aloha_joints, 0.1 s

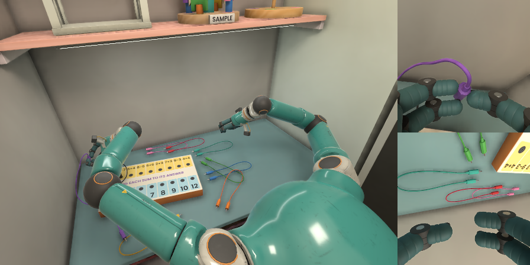R joints 94 74 -29 124 69 -88 -18, 573 -180 192, 66 20 -72, -1 97 26, 22, tips 0 -20 129, 12 19 131, -12 19 131. L joints 128 62 -89 72 46 -95 -152, 732 404 183, 42 74 -53, 91 -28 32, 5, tips 0 12 129, 12 -13 131, -12 -8 130. Torso joints 300. Base. Camera -77 373 716, 72 -44 -54, -55 -84 -4
[2.229, 1.090, -1.553, 1.265, 0.810, -1.662, -2.652, 0.04, 0.000, 0.012, 0.129, 0.012, -0.013, 0.131, -0.012, -0.008, 0.130, 1.639, 1.296, -0.500, 2.170, 1.200, -1.538, -0.317, 0.18, 0.000, -0.020, 0.129, 0.012, 0.019, 0.131, -0.012, 0.019, 0.131, 0.300, 0.000, 0.000, 0.000]

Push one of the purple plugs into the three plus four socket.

[2.236, 1.063, -1.542, 1.240, 0.831, -1.677, -2.666, 0.01, 0.000, 0.009, 0.128, 0.012, -0.009, 0.128, -0.012, -0.009, 0.131, 1.637, 1.297, -0.499, 2.170, 1.200, -1.537, -0.318, 0.18, 0.000, -0.020, 0.129, 0.012, 0.019, 0.131, -0.012, 0.019, 0.131, 0.300, 0.000, 0.000, 0.000]
